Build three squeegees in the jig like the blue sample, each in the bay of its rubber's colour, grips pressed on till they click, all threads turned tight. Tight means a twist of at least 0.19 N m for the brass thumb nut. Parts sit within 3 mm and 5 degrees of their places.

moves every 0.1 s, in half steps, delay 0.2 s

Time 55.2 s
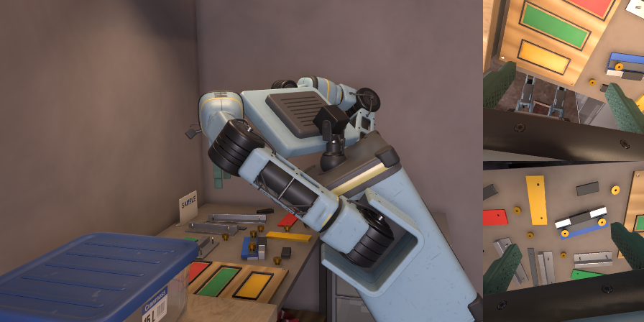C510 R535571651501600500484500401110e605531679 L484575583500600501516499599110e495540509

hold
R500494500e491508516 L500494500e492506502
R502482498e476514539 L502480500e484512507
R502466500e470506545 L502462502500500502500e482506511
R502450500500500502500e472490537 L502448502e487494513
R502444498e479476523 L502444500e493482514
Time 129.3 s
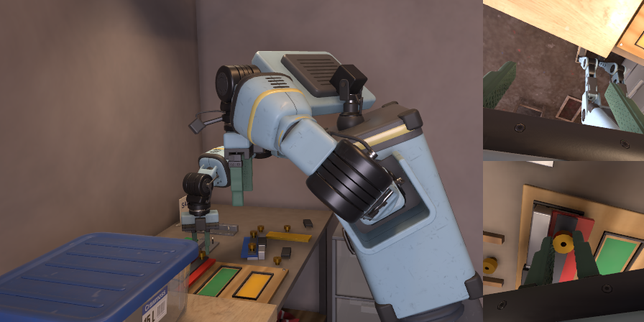C510 R466636605500600500600500494023e514557661 L498560480500600500516500599110e536541425

hold
R498500500500500500510
hold
hold
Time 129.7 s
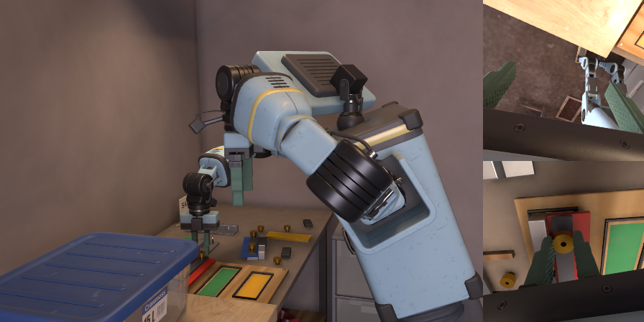C510 R466636605501600500599499483024e514557661 L498560480500600500516500599110e536541425

hold
R502500500500492500500
R502498500500456500500
R500498500500416500500e500500500
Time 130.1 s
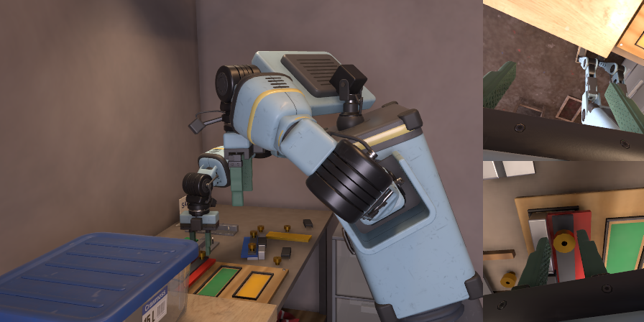C510 R465636605501600500599500483033e514557661 L498560480500600500516500599110e537541425

R500498500500398500500
R500500500500394500500
R500500500500394500500
R500502500500394500500
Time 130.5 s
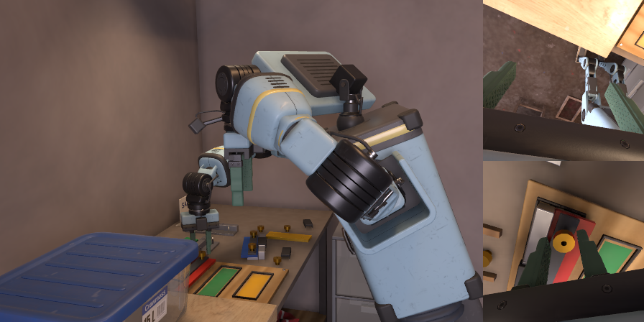C510 R465636605501600500591499542033e514558661 L498560480500600500516500599110e536541425

R500500500500392502500
R500500500500394502500e502504504
R500500500500394500500
R500500500500394500500
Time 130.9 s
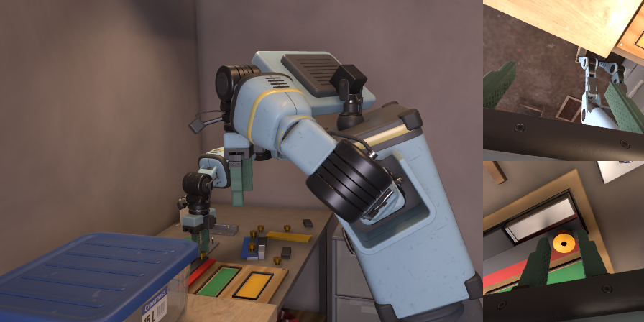C510 R466636605500600500534500594033e514560662 L498560480500600500516500599110e536541425

R500500500500396500500e500502500
R500500500500394500500
R500500500500394500500
R500502502500396500500
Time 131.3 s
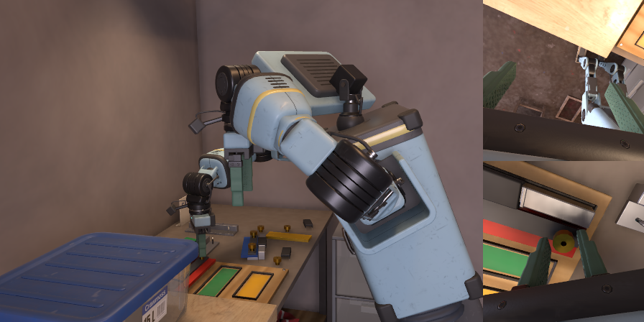C510 R466636605500600500467500594033e514561662 L498560480500600500516500599110e537541425

R500500500500394500500
R500500500500402500500e500500500
R500502500500438500500
R500502500500476500484
